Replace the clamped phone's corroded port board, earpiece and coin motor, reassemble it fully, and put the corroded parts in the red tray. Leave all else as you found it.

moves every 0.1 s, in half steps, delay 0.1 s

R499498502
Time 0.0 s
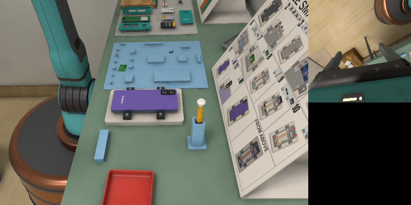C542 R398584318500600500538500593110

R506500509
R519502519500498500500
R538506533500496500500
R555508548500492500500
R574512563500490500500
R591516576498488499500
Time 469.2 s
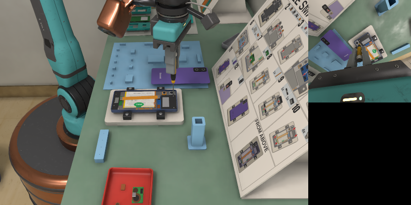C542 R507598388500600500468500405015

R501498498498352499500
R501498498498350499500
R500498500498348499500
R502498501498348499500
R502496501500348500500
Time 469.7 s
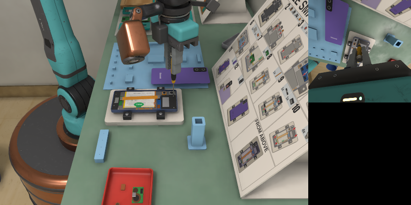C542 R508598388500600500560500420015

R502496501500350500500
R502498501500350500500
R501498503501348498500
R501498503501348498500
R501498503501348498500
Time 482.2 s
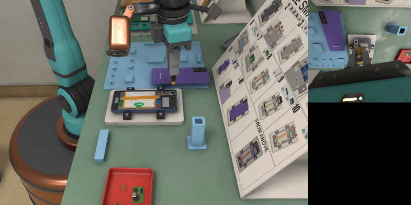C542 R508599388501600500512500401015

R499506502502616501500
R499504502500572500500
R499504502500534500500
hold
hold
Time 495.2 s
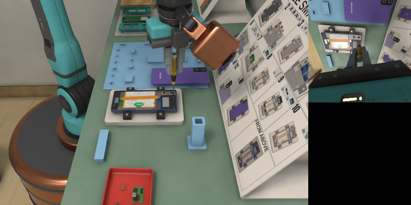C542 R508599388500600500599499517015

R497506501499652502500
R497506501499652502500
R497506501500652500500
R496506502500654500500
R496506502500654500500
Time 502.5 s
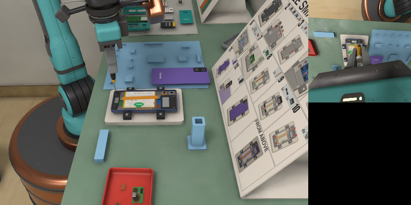C542 R472599392500600501485499599015

R498504499500654500500
R498504499500654500500
R498504499499654502500
R497504498499652502500
R497504498499652502500
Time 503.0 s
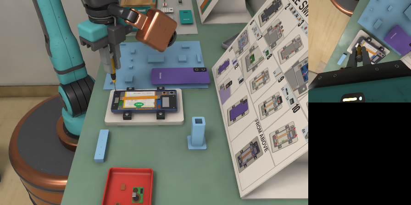C542 R472599391501600500576499565015

R496504500500652500500
R496504500500654500500
R496504500502654501500
R496504500502654501500
R496504502502654501500
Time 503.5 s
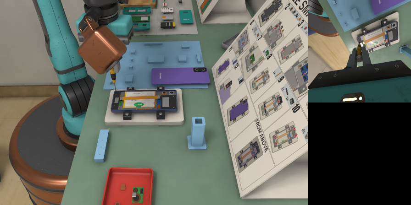C542 R472599391501600500596499471015

R496504502502652501500
R496504502502652501500
R496504502502652501500
R496504502502654501500
R498504503502654501500
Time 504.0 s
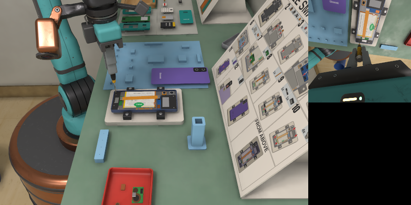C542 R471599391501600499526499403015

R498504503502654501500
R498504503503632499500
R498504503503590499500
hold
hold
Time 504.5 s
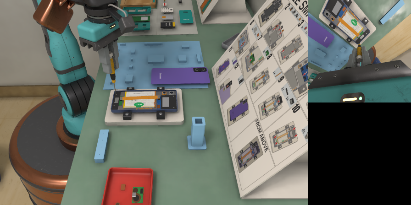C542 R471599392500600499438500421015

hold
hold
hold
R499496502
R499492502502494501500
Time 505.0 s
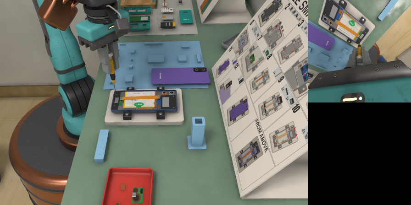C542 R471599392500600500432500426015

R500490500500456500500
R498490499500412500500
R498494499500374500500
R498496499500358500500
R498498499498352499500
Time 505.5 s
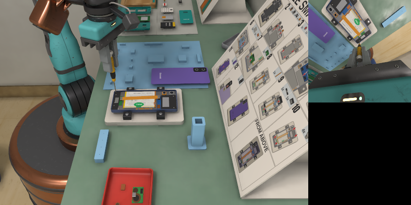C542 R471598392500600501461501408015

R498498499498350499500
R498498499498348499500
R498498499498348499500
R500498500498348499500
R500498500498350499500
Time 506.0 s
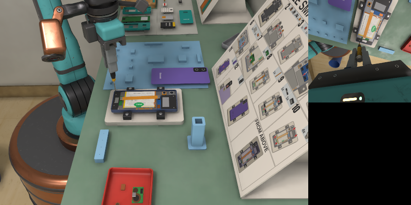C542 R471598391500600501557501418015

R500498500498350499500
R500498500498348499500
R501498503500348500500
R501498503501348498500
R501498503501348498500
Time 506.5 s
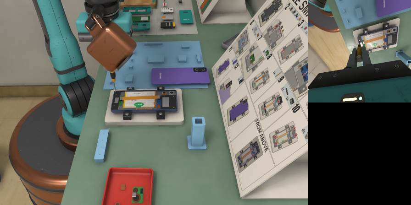C542 R472598391500600500600500504015

R499498502501348498500
R498498503500348500500
R498498503500348500500
R498498503500348500500
R498498503501348498500
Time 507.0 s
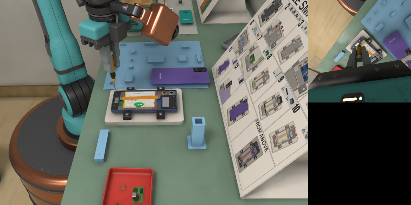C542 R472598391500600500549500587015

R498498503500350500500
R498498503500350500500
R496498502500348500500
R496498502502348501500
R496498502502348501500
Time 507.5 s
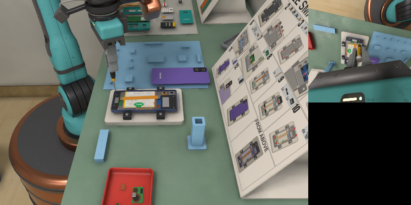C542 R472598392501600499452501588015

R497498501499348502500
R497498501499348502500
R496498500499348502500
R496500500500370500500
R497502501500412500500
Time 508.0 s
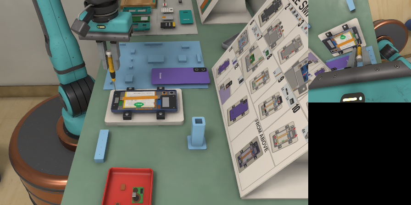C542 R472598392500600500400500506015

R497504501500454500500
R497506501
R497506501
hold
R499502502
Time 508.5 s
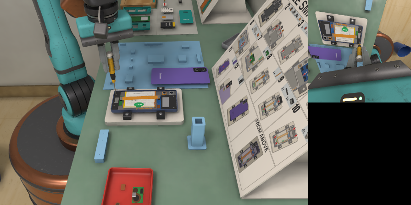C542 R471599392500600500405500468015

hold
hold
R499502502500546500500
R499504502500590500500
R502504501500630500500
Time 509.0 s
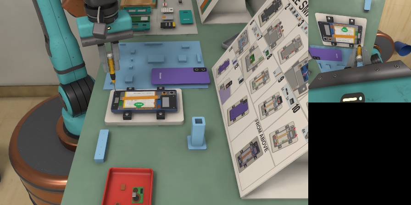C542 R471599392500600500403500476015

R500504500500646500500
R500504500501650498500
R500504500501652498500
R500504500501654498500
R500504500500654500500
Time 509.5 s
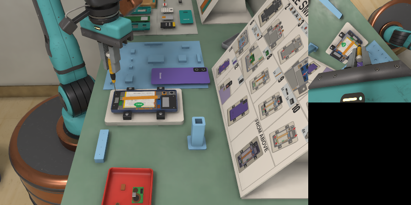C542 R472599392500600500424500565015

R500504500500654500500
R498504499500654500500
R498504499500654500500
R498504499500654500500
R498504499500652500500
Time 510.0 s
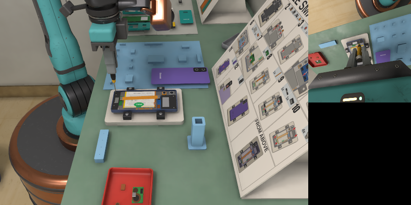C542 R472599392500600500515500599015

R497504498500652500500
R497504498500654500500
R496504500499654502500
R496504500499654502500
R497504501499654502500
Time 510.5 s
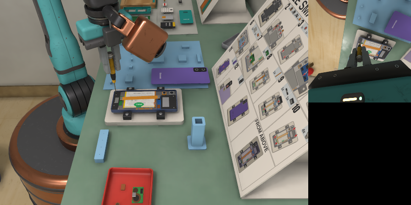C542 R472599391501600501592499540015

R494504501499654502500
R496504502499654502500
R496504502500654500500
R496504502502654501500
R496504502502654501500
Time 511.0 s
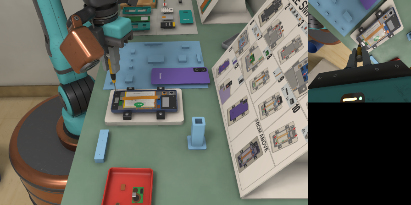C542 R471599391501600499582499443015

R496504502502654501500
R498504503502654501500
R498504503502652501500
R498504503502652501500
R499504502503652499500
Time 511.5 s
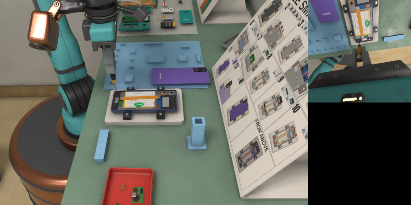C542 R471599392500600499495499400015

R499504502503634499500
R499504502503592499500
hold
hold
hold
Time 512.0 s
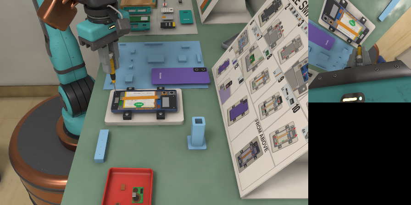C542 R471599392500600500433500426015

hold
hold
R499496502
R497490501500494500500
R497490501500456500500
R498490499500412500500
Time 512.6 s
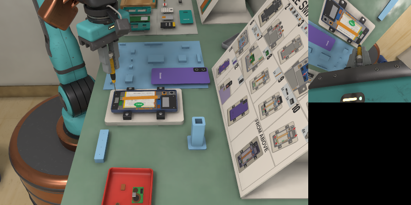C542 R471599392500600500432500426015

R498494499500374500500
R498498499500358500500
R498498499498352499500
R498498499498350499500
R498498499498348499500
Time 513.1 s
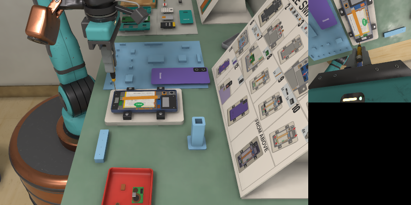C542 R471598391500600501499501400015

R500498500498348499500
R500498500498348499500
R500498500498348499500
R500498500498348499500
R500498500498348499500
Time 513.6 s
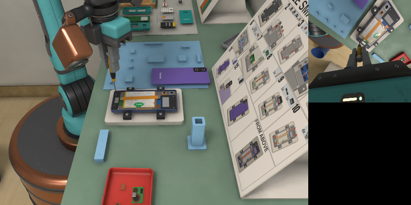C542 R472598391500600500584500446015

R501498503500348500500
R501498503500348500500
R501498503501348498500
R499498502501350498500
R499498502501350498500
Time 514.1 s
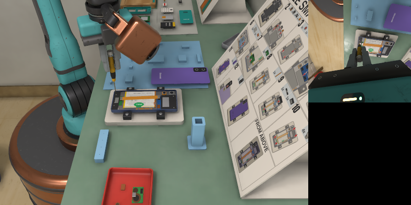C542 R472598391499600500590501544015

R498498503500350500500
R498498503500348500500
R498498503500348500500
R498498503500348500500
R498498503502348501500
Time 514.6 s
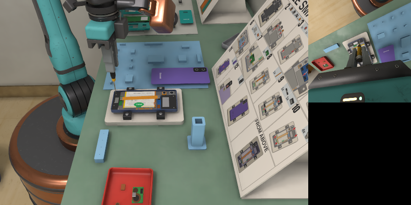C542 R472598392500600499511501599015

R496498502502348501500
R496498502502348501500
R496498502500348500500
R496498502500348500500
R496498502500348500500
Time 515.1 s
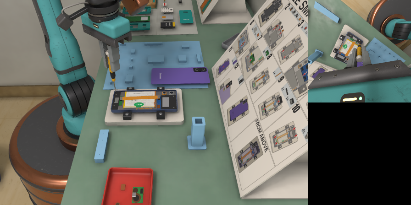C542 R472598392500600500422500562015

R496498500499348502500
R496500500499368502500
R497500498499412502500
R497504501500454500500
R499508502
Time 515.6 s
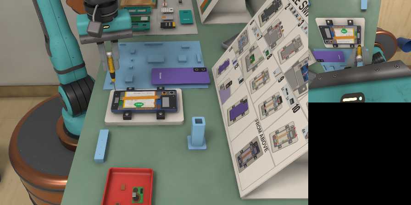C542 R471598392500600500403500475015

R499510502500516500500
R499508502500562500500
R500504500500604500500
R500504500500634500500
R500504500500646500500
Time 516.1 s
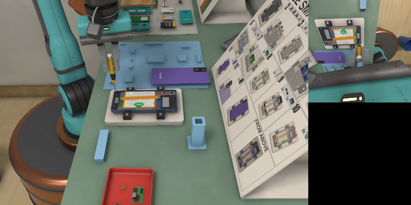C542 R471599392500600500400500491015

R500504500500652500500
R500504500500654500500
R500504500500654500500
R498504499500654500500
R498504499500654500500
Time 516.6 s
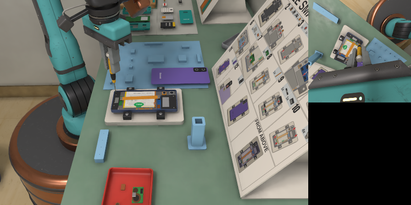C542 R472599392500600500437500578015

R498504499498654499500
R498504499498654499500
R498504499498654499500
R498504499500654500500
R498504499500654500500
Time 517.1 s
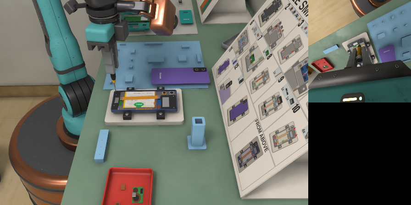C542 R472599392500600500533500594015

R497504498500652500500
R496504500500652500500
R496504500499654502500
R497504501499654502500
R497504501499654502500
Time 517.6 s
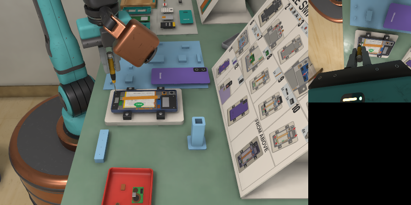C542 R472599391501600501597499523015

R496504502499654502500
R496504502500654500500
R496504502502654501500
R496504502502654501500
R496504502502654501500
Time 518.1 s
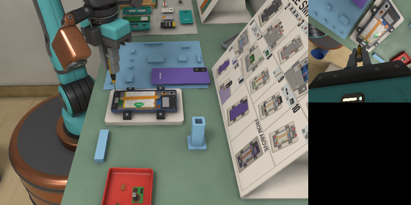C542 R471599391501600499571499429015

R496504502502654501500
R496504502502654501500
R499504502502654501500
R499504502502650501500
R499504502502616501500
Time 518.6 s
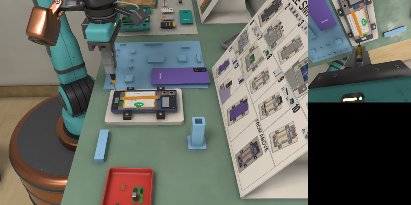C542 R471599392501600499477500403015

R499504502503572499500
R497504501501534498500
hold
hold
hold
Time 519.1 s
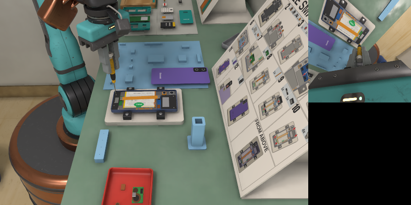C542 R471599392501600500433500426015

R499498502
R500490500502494501500
R500490500500456500500
R498490499500412500500
R498494499500374500500
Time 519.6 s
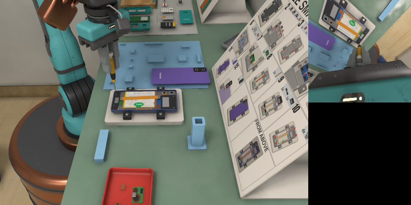C542 R471598392500600500435500424015

R498496499499358502500
R498498499497352501500
R498498499498350499500
R497498501498348499500
R499498502498348499500
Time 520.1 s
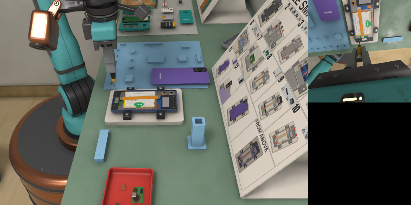C542 R471598391500600500519500402015

R500498500498348499500
R500498500498348499500
R500498500500348500500
R499498502500348500500
R499498502500350500500
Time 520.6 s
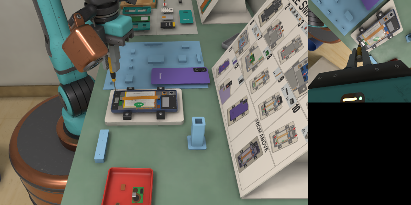C542 R472598391500600500594500465015

R499498502501350498500
R499498502501350498500
R499498502501348498500
R499498502501348498500
R498498503500348500500
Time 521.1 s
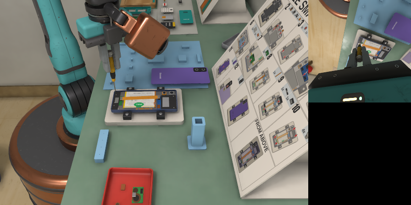C542 R472598391500600500580500560015

R498498503500348500500
R498498503500348500500
R498498503500348500500
R498498503500348500500
R496498502502348501500
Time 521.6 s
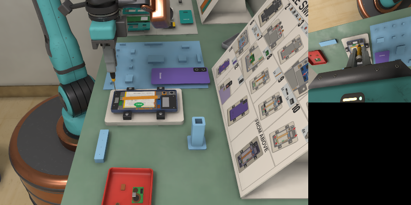C542 R472598392500600499491501600015

R497498501502348501500
R497498501502348501500
R497498501500348500500
R497498501500348500500
R497498501500348500500
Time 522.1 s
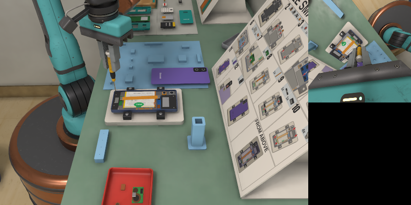C542 R472598392500600500411500545015

R497500501499370502500
R497502501499412502500
R497504501
R497508501
R497510501500516500500
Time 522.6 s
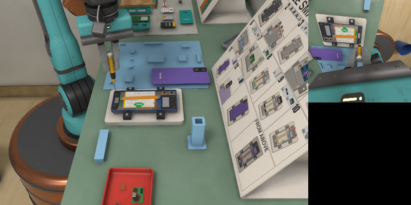C542 R471598392500600500405500470015

R499508502500560500500
R499506502500604500500
R499506502500634500500
R500506500501648498500
R500506500501652498500
